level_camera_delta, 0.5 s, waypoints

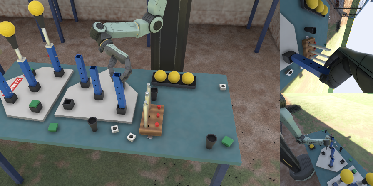R -128 745 851, -8 51 -85, 99 12 -2, 25, tips 23 33 148, 25 79 151, 4 75 150, -18 70 146. Base. Camera 991, -2 71 71, 100 3 0

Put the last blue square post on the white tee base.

R499502499499500500485t497533487i501485496m501488495r502499498
